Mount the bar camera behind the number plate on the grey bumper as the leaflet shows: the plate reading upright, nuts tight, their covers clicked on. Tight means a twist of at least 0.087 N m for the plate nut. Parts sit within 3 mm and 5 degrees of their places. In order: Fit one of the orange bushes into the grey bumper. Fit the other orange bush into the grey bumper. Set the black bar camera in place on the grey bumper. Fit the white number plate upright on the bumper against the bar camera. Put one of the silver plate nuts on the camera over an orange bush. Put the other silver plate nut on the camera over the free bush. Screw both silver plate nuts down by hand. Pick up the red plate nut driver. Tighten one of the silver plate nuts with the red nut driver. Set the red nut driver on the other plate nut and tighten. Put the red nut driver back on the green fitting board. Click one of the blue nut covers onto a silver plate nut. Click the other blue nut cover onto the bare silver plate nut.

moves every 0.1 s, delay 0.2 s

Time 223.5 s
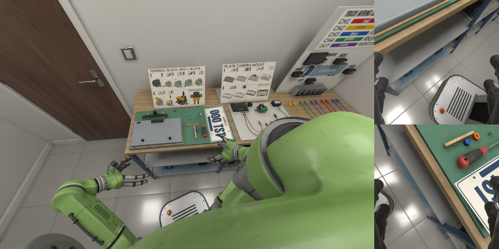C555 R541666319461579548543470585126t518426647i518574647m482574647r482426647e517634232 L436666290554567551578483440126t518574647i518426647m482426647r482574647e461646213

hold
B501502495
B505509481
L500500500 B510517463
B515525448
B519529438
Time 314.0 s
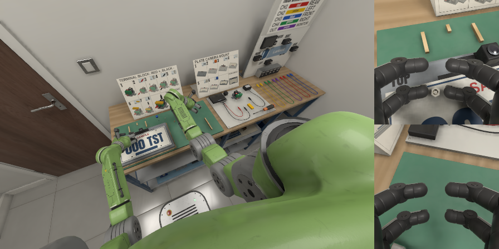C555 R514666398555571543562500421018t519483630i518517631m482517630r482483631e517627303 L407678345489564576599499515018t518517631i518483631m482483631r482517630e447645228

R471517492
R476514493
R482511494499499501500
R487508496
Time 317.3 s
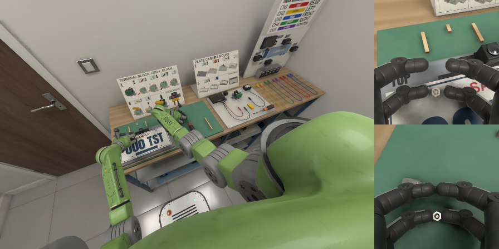C555 R494688392554572544564500423000t519492631i518507631m482512631r482488631e506624305 L407678345489564576599499514018t518517631i518483631m482483631r482517630e447645228

Rt500500498i500496497m500496498r500504498
Rt500501498i500495497m500495498r500505498
Ri500496498
hold
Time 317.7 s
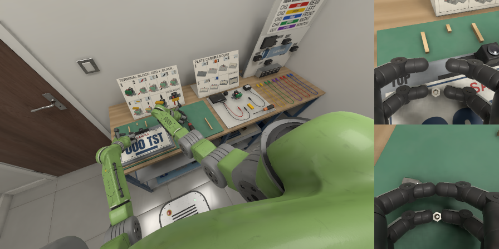C555 R494688392554572544564500423000t519492630i518506631m482512630r482488630e506624305 L407678344489564576599499514018t518517631i518483631m482483631r482517630e447645228

R501498499
R501492499
R500485498
R494479494500497501500
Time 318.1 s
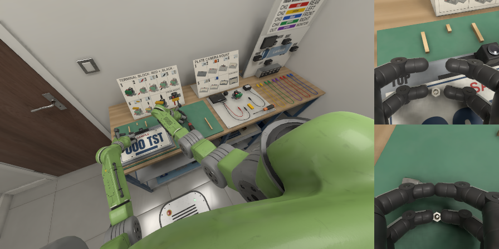C555 R494688392554572544564500423000t519492630i518505630m482511630r482489630e506625305 L407678345489564576599499514018t518517631i518483631m482483631r482517630e447645228

R486477487500494500500
R474481477500489500500
R464488469501485500500i500497499
R459493465500483500500
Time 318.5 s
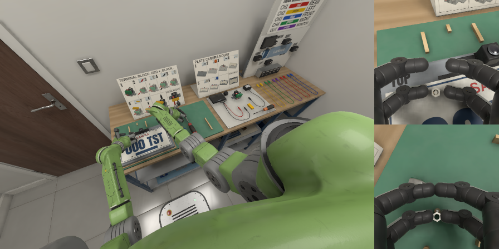C556 R491681390551572547567500426000t519492630i518505630m482511630r482489630e507626301 L407678344489564576599499514018t518517631i518483631m482483631r482517630e447645227

R457494465500482499500
R457494466500482500500t500501499
R459495467500483500500i500498498
R463495469500484500500
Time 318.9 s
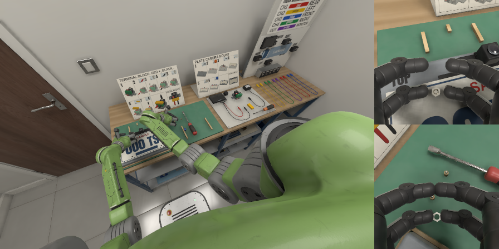C555 R474677378539572557582500443000t519492630i518505631m482511630r482489630e507631290 L407678345489564576599499514018t518517631i518483631m482483631r482517630e447645228

R468494473500486500500
R473495477500488500500
R478496481500490500500
R483498485500492500500
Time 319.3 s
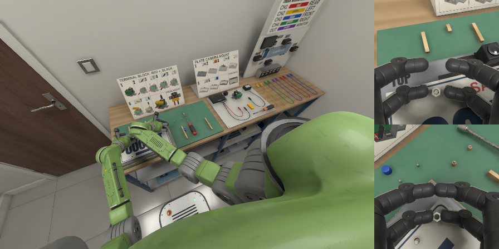C555 R458675365525572565593500464000t519492630i518505630m482511630r482489630e507633282 L407678345489564576599499514018t518517631i518483631m482483631r482517630e447646228

R487498489500494501500
R493498494
hold
hold
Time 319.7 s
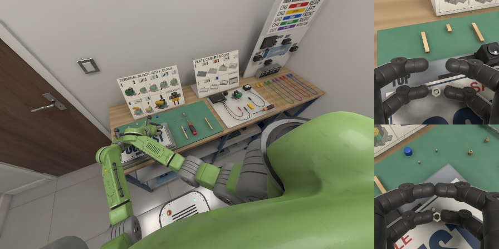C555 R450674359517571568597500475000t519492630i518505630m482511630r482489630e506633279 L407678345489564576599499514018t518517631i518483631m482483631r482517630e447646228

R502500499
R502500500
R502503504
R503505509
R504506510
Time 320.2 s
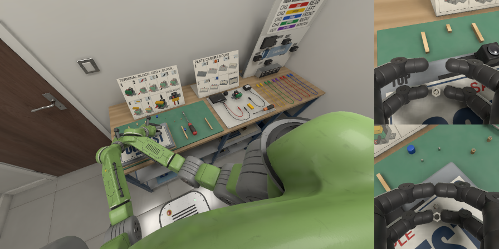C555 R449674359516572568597501476000t519492630i518505630m482511630r482489630e506633279 L407678345489564576599499514018t518517631i518483631m482483631r482517630e447646228

R503504508
R502504504
R502503500
R501503499
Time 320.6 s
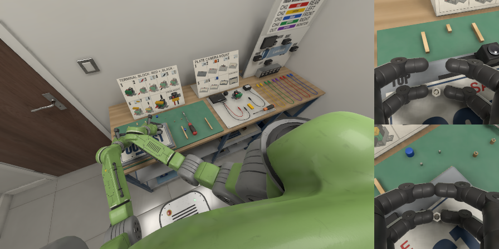C555 R450676363517572568597501476000t519492630i518505630m482511630r482489630e506633280 L407678345489564576599499514018t518517631i518483631m482483631r482517630e447646228

R501502499
R501502499
R501502499
hold
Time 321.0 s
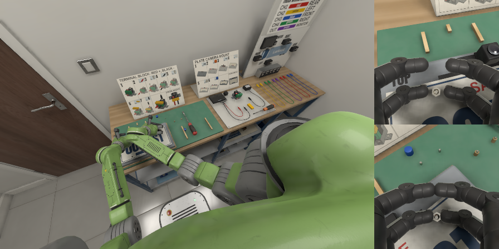C555 R450678363517572568597501476000t519492630i518505630m482511630r482489630e506633281 L407678345489564576599499514018t518517631i518483631m482483631r482517630e447646228

R501501500
hold
hold
hold
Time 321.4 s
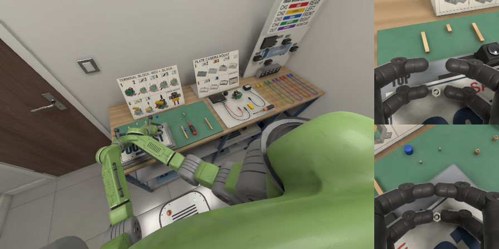C555 R450678363516572568597501476000t519492630i518505630m482511630r482489630e506633281 L407678345489564576599499514018t518517631i518483631m482483631r482517630e447646228

Rt500499500i500501500m500499499r500501499
Rt500494500i500508500m500503500r500497500
Rt500491500i500512500m500506500r500495500
Rt500492501i500511501m500506501r500494501
Rm500505501
Rt500499500i500502500m500504501r500496501
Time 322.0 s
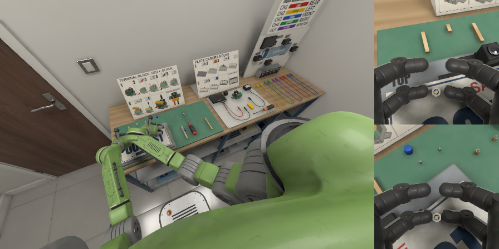C555 R450678363517572568597501476012t519485630i518513630m482514630r482486630e506633281 L407678345489564576599499514018t518517631i518483631m482483631r482517630e447646228

Rm500504501r500496501
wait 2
Rm500502501
hold
Rm500501501r500499501
Rm500501502 L501498499
L501490499
Rm500500502r500500501 L501482500
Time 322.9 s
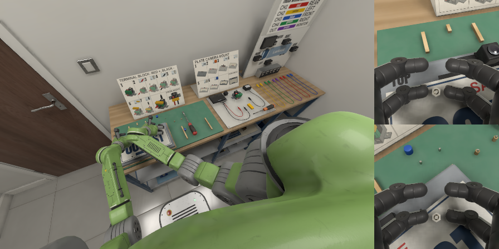C555 R450678363516572568597501476018t519483630i518517630m482518630r482482630e506633281 L407678345489564576599499514018t518517631i518483631m482483631r482517630e447646228

Rr500500501 L501481500498497500500
L501486500495494500500m500501500
L500494500494493499500
Rm500500501r500501500 L499500501494493499500
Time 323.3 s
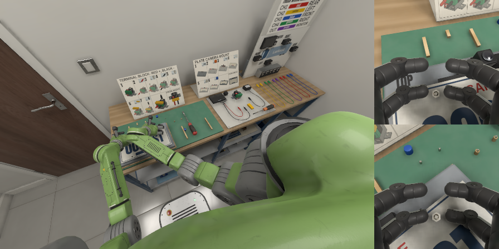C555 R450678363517572568597501476018t519483630i518517630m482518631r482482631e506633281 L407673345489564576599499515018t518517631i518483631m482483631r482517630e447645229

L500503500495494500500
R501501500500500500500 L500502500497495500500
Rr500501500 L501501500
L501500500499499500500
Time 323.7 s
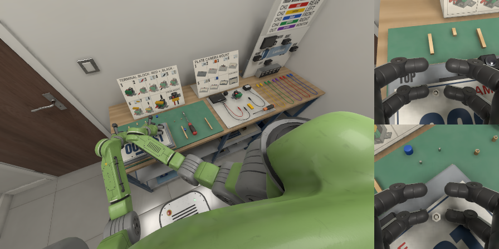C555 R450678363517572568597501476018t519483630i518517630m482518631r482482631e506633281 L406672345482571568597500525018t518517631i518483631m482484631r482517630e446644232

Rr500501500
Rr500501500
R501501500497500501500m500499500r500502500 L501501500498499499500
R502502501484503504500t500501500r500501500 L500505501485495494500
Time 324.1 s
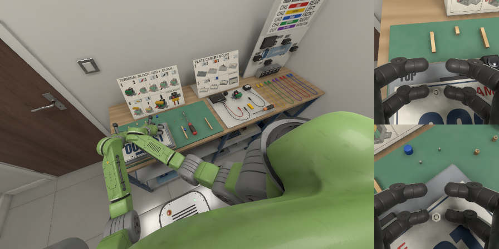C555 R450678363517572568597500476018t519483630i518517630m482517631r482483631e506633281 L406672345480572567596500528018t518517631i518483631m482484631r482517630e446643233

R502503502470506508500 L499509503470491489500
R502504503462507511500e489476541 L497512504462488486500
R502505503461507512500r500499500 L497514503462487485500
R502504501470507511500 L498512500471487487500
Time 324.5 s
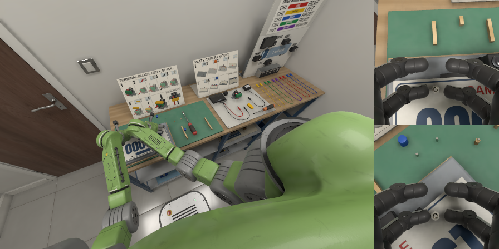C555 R450679363515585551596500472017t519483630i518517630m482516631r482484631e504629287 L406675345483585550594499534018t518517631i518483631m482484631r482517630e442640244

R502503499481507508500t500502500i500498500m500497500r500503500 L499510497482488491500t500497499i500503499m500503500r500498500
R502501496491505504500t500505500i500495500m500495500r500505500 L500506495492492496500t500495499i500505499m500505500r500496500
L501501496t500495500i500505500m500505500r500496500
Rt500504500i500495500m500496500r500504500 Lt500496500i500505500m500505500r500496500
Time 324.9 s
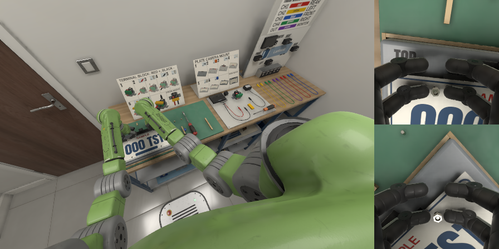C556 R450682361504599511593500463016t519484630i518516630m482516630r482485630e502621298 L405682343495599510586500551017t518516631i518483631m482484631r482517630e435627264

R501500500t500503500i500495500m500495500r500499500 Lt500497500i500505500m500500501r500495500
Rt500503500i500495500m500500501 L500500501t500497500i500505500m500499500r500501500
Rt500503500i500495500m500501500r500499500 Lt500497500i500505500r500501500
Rt500504500i500495500m500501500 Lt500496500i500505500
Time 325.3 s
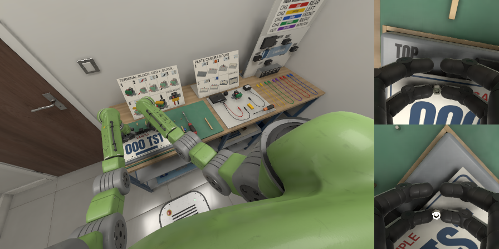C555 R450682361503600508592500461005t519489630i518511630m482511631r482488631e502621301 L405682343495600508585500553005t518511630i518489630m482488631r482513631e434626266

Rt500504500 Lt500496500
Rt500502500i500499500 Lt500496500
Rt500500499i500497498m500497499r500503499 Lt500500499i500503498m500503499r500497499
Lt500500498
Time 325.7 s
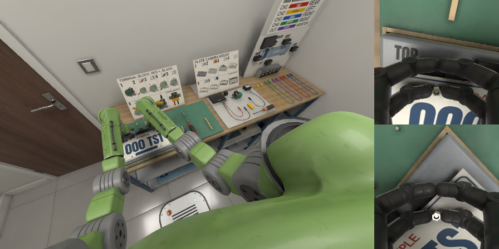C555 R450682361503600508592500461000t519493631i518506631m482512630r482487630e502620300 L405682343495600508585500553000t518507631i518494631m482487631r482514631e434626266

Rt500501499i500496498m500496499r500504499 Lt500499498i500505497m500505498r500495498
Rt500502499m500496499
Lr500496499
R501500499500504500500 L502499499500504500500
R504500497500523500500 L505499500500523500500
R506500495500545500500 L507499502500545500500
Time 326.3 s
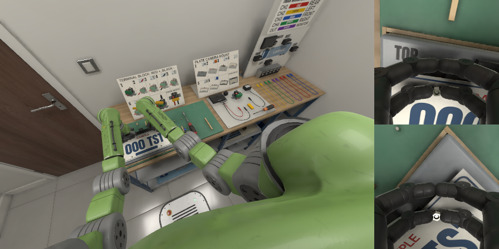C555 R450682361503600508592500461000t519493630i518505631m482511630r482488630e502620300 L405682343495600508585500553000t518508630i518495630m482489630r482512630e434626266

R507500493500557500500 L509499501500557500500
R506500492500560500500 L510499499500559500500
R504500491500560500500 L509500497500560500500m500503499
R502500490499560499500 L509500496500560500500i500503499
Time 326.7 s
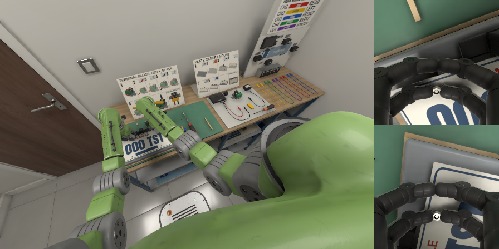C556 R453682359507600504552500414000t519493630i518505631m482511630r482488630e502619301 L408682344500600509600500493000t518508630i518495630m482489630r482512631e434627266

R500500490499560499500 L508499494500560500500
R499500491500560500500 L506499493500560500500t500499499i500503498e498503503
R497500491500560500500 L504500491500559500500e498503503
R496500492499560500500 L503500490500559500500e498502503
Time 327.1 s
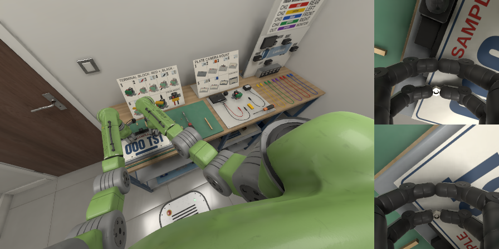C555 R453682356508600497470500405000t519493630i518505631m482511630r482488630e501614301 L411682342507600505560500420000t518508630i518495631m482489630r482512630e434627266

R494500494499560500500 L501500490499560500500e498500504
R493500496500560500500 L500500491499560500500e499501504
R493500497500560500500 L498500491500560500500e499501503
R493500499499559500500 L496500492500559500500
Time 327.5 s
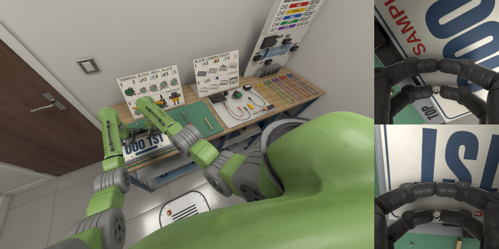C555 R450682353503600492408500460000t519493630i518505631m482511630r482488630e501610302 L412682338508600498480500402000t518508630i518495630m482489630r482511630e433628267

R493500501499560500500t500501499e500500502 L494500493500559500500i500502499e499498503
R493500503500560500500 L494500494500559500500
R494500504500560500500 L493500495500560501500
R495500505500560500500 L492500497500560501500
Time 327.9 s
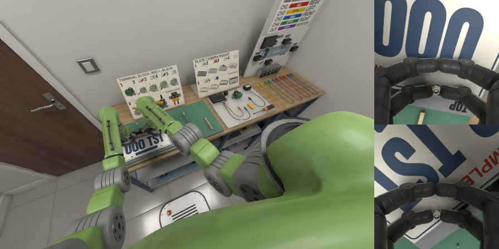C555 R446682353496600492409500542000t519492630i518505631m482511630r482488630e501608302 L410682336505600493414501450000t518508630i518495630m482489630r482511630e433629268

R497500506500559500500 L492499500499559501500
R499500507500559500500e501506499 L492499502499560500500e500499504
R500500508500560500500i500498498 L493500503500560500500
R502500508500560500500 L494500504501560500500
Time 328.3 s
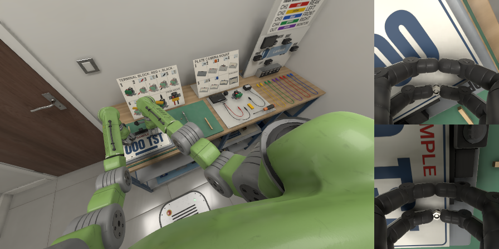C556 R444682356492600497472501596000t519492630i518505630m482511631r482488630e501606302 L406682335497600491405500532000t518508630i518495630m482489630r482511630e434630268

R504500507501560500500 L495500506501559501500
R506500506501560500500 L496499507500560501500
R507500505501559500500i500498499e500511499 L498499508500560501500e500500501
R507500504500556500500 L500500508500556500500t500499499
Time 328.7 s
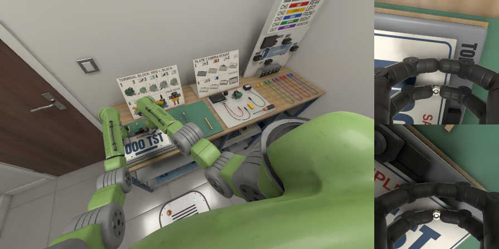C555 R445682360493600504554500584000t519492630i518505630m482511630r482488630e502606301 L403682338492600497461500592000t518508630i518495630m482489630r482511630e434631268

R505500502500536500500 L501500504501536500500
R502500500500515500500 L501499501501515500500
R501499499t500499500i500501500m500499499r500501499 L500499500t500501500i500498499m500501499r500499499
Rt500494500i500507500m500503500r500498500 Lt500506500i500492500m500497500r500502500
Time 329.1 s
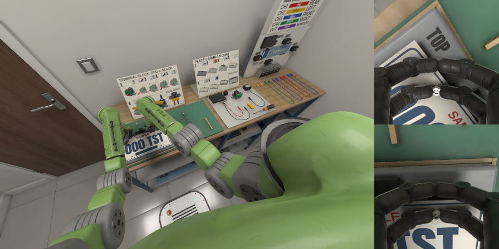C555 R447682361497600507593500536000t519492630i518505630m482511630r482488630e502608301 L403682340492600502524500597000t518508630i518495630m482489630r482511630e434631267

Rt500491501i500511500m500505500r500496500 Lt500509501i500488500m500495500r500505500
Rt500493500m500506500r500496500 Lm500495501
Rr500496500 L501498499t500504500
R500499499501496500500 L501498498500496500500
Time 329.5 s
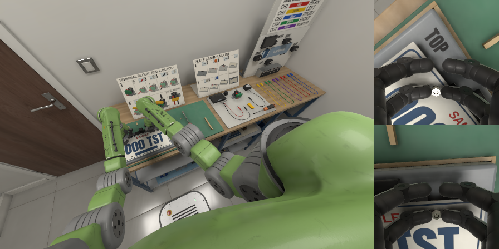C556 R447682361497600507593500536011t519485631i518513630m482514630r482486630e502608301 L403682341492600502524500597012t518515631i518487630m482486630r482514630e434632267

R498499498501476500500m500501500r500499500 L501499495500476500500m500499500
R495499495500455500500 L501499492500455500500t500499500
R495499493500443500500e500509502 L503499491500443500500i500501500
R496499492500441501500 L504500491500441500500
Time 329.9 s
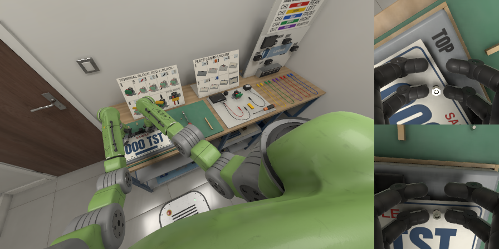C556 R446681361496600507583500555017t519483630i518516630m482517630r482483630e502608300 L403681339492600500503500600018t518517630i518483630m482483631r482516630e434631267

R498500491500440501500 L505499492499440500500
R499500490499440500500 L507499492499440500500
R501499490500440500500 L508499494500440500500
R502499491500441501500 L509500496500440500500
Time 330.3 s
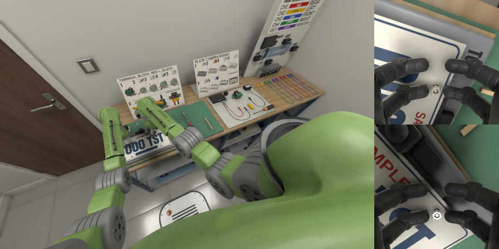C556 R444682358491600501515500599017t519483630i518517630m482517630r482483630e502612300 L404682336494600494428500569016t518516630i518484630m482483631r482516630e434629267

R505499492500441501500 L509499497500440499500
R506499492500440500500 L510499499500441500500
R508499493500440500500 L510499501500440500500
R508499495500440500500e497505504 L509499503500440500500
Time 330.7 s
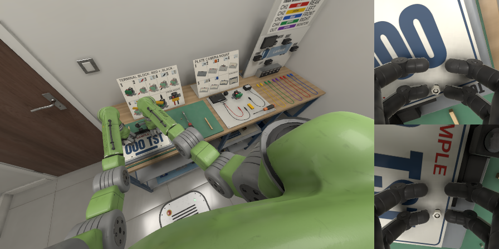C556 R445682354493600494436500577017t519483630i518517630m482517630r482483630e502613301 L408682335501600492400500491016t518516630i518484630m482483630r482516630e434626267

R509499497500441500500e497506504 L507499505500440499500
R510499498500441500500e497505503 L506500506500441499500
R510499500500441500500e497504503 L505499507500441500500
R510500502500440499500 L503499507500440500500
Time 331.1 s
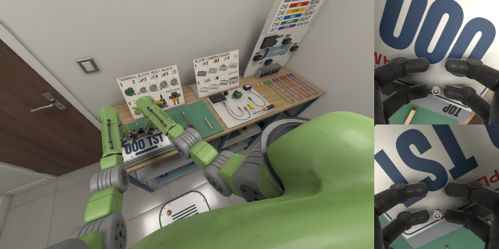C556 R448681352499600491400500502017t519483630i518517630m482517630r482483630e502616301 L411682337507600495441500419016t518516630i518484630m482483630r482516630e434623267

R508500504500440500500 L501499508500441500500
R507499505500441500500 L499499508501441500500
R506499506500441500500 L498499508501440500500
R504499507500441500500 L496499506500440500500
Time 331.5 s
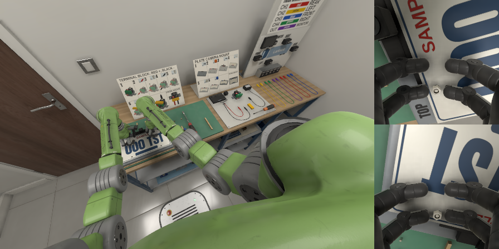C556 R452682354506600493433499426017t519483630i518517630m482517630r482483630e501618301 L412682340509600501521499402016t518516630i518484630m482483630r482516630e433621267

R502499508500440500500 L495499505500441500500
R501499508501440500500 L493499504500441500500
R499500507501440501500 L493499502501441500500
R497500506500441501500 L492499500501440501500
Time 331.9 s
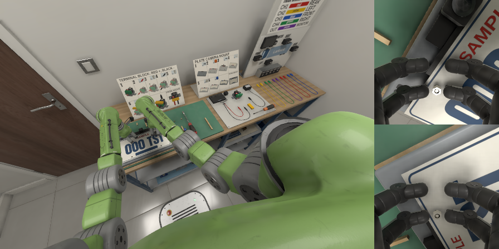C556 R453682358509600500511499401017t519483630i518517630m482517630r482483630e501620301 L410682343505600507587499452016t518516630i518484630m482483630r482516630e434618266

R495499506500441500500 L493499498500440501500
R495499505501444500500t500503500i500498500m500498500r500502500 L493499497500445500500t500498500i500502500m500503500r500497500
R497500503501463501500t500505500i500495500m500496500r500504500 L496500498500464500500t500495500i500505500m500505500r500495500
R499500500r500504500
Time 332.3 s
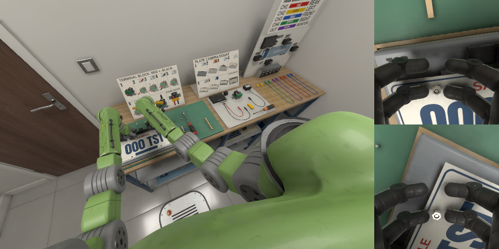C556 R451682361506600506581499441017t519484630i518517630m482517630r482483630e501623301 L406682344497600508594500533016t518516630i518484630m482483630r482516630e434616266

R501500499500498500500t500504500i500495500m500496500r500504500 Lt500496500i500505500m500505500r500495500
Ri500495500m500496500r500504500 Lt500497500i500505500m500505500r500495500
Rt500503500i500495500m500496500r500504500 L500500499500500500500t500497500i500505500m500499500r500501500
Rt500503500i500495500m500499500r500499500 Lt500497500i500505500m500499500r500501500e500526500
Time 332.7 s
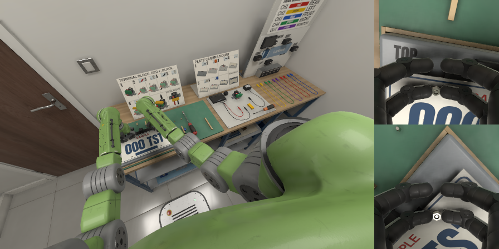C556 R450682361503600508592500461006t519489630i518511630m482513630r482487630e502624300 L405682343496600507585500553006t518511630i518489630m482488631r482512631e434615266

R501500499t500504500i500495500m500501500r500499500 Lt500496500i500505500
Rt500504500 L501500499t500496500i500503500
R501500499500504500500t500504500 L501500499500504500500t500500499i500501499m500501499r500499499
R504500497500523500500t500500499i500497498m500497499r500503499 L504500500500524500500t500500498i500503497m500503498r500497498
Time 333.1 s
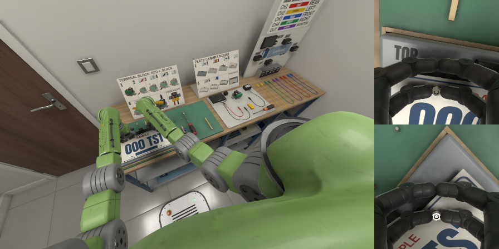C555 R450682361504600508592500461000t519493631i518506631m482512630r482487630e502624301 L405682343496600507585500553000t518507631i518494631m482488630r482512630e434614266

R506500495500545500500 L507500501501545500500i500503498m500503499r500497499
R507500493500557500500t500501498i500496497m500495499r500504499 L510499501501557500500t500498499i500503498m500504499r500496499
R506499491500559500500i500496498m500496499 L510499499500559500500i500503499
R504500491500560499500 L509499497500560500500m500503499
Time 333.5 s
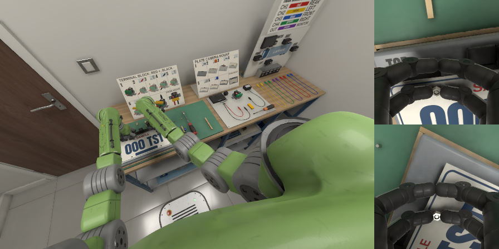C556 R452682360506600505568500427000t519492631i518506630m482511630r482488630e502623301 L407682344499600509599500514000t518508630i518495630m482489630r482512630e434615266

R502500491500560499500 L509500495500560500500
R500500490500560500500 L507500494501560500500
R499500491500560500500 L506500492500560500500e498506503
R497500492499560500500 L504500491500560500500e498507503
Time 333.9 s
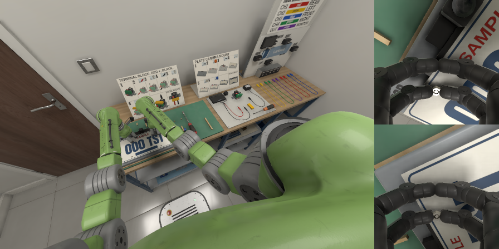C555 R453682357509600499491500400000t519492630i518505630m482511630r482488630e501620301 L410682343505600506576500435000t518508630i518495630m482489630r482511630e434617266

R495500493499560499500 L503500491500559500500e498507504
R494500494500560499500 L501500491500559500500
R493500495500560500500 L499500490500559500500
R493500497500560500500e501495502 L497500491499560500500
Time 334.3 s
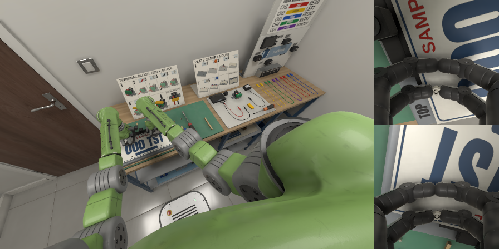C555 R451682353505600493419500442000t519492630i518505630m482511630r482489630e501616302 L412682340509600500501500400000t518508630i518495630m482489630r482511630e433620267

R492500499499560500500i500497498e500496502 L496500492499560500500
R493500501500559500500t500501499e500497502 L495500493500560500500e499503504
R493500503500559500500 L493500494500559500500
R494500504500560500500i500498499 L492500496500560500500
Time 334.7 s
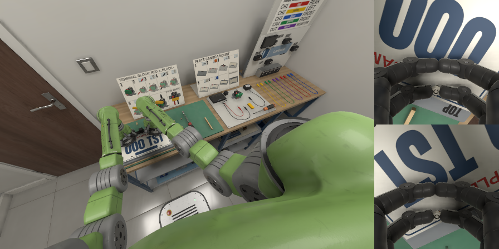C555 R447681353498600491403500522000t519492630i518505630m482511630r482489630e501613302 L410681336506600494426500433000t518508630i518495630m482489630r482511630e433621267

R495500506500560500500 L492500498500560500500
R497500507500560500500 L492500500500560501500
R499500508500560500500 L492500502500559501500
R501500508501560500500 L493500503500559501500
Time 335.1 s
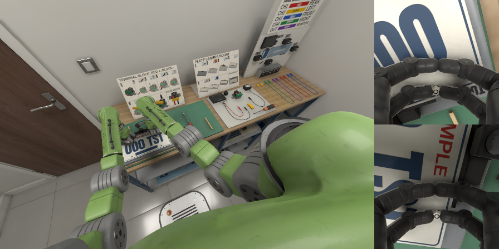C555 R444682355493600495452501588000t519492630i518505630m482511630r482489630e501611302 L407682335500600492401501512000t518508630i518495630m482488630r482511630e433624267

R502500508501560500500e501499499 L494500505500560500500e500503501
R504500507501559500500 L496500506500560501500t500499499i500502499
R505500507500560500500 L497500507500560501500
R507500506500560500500 L499500508500559501500
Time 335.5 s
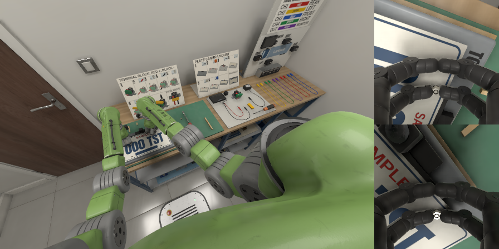C555 R444682359492600502535500594000t519492630i518505630m482511630r482489630e502609301 L404682337494600495443500582000t518508630i518495630m482488630r482511630e434626267

R508500504501556500500 L500500508500556500500
R505500502501536500500 L501500505500536500500
L501500501501515500500
R501499500t500499499i500502499m500499499r500501499 L501499499t500501500i500499500m500501500r500499500
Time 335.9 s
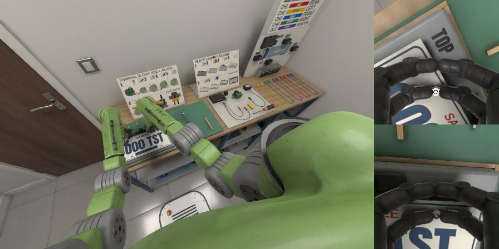C555 R447682361497600507591500541000t519492630i518505630m482511630r482488630e502607301 L403682340492600501519500598000t518508630i518495630m482488630r482511630e434628267

Rt500494500i500508500m500503500r500498500 L501498499t500506500i500493500m500498500r500503500
Rt500491501i500511500m500505500r500496500 Lt500508501i500489500m500495500r500505500
Ri500510501m500506501r500496501 Lt500507500m500495500r500505500
Rr500496501
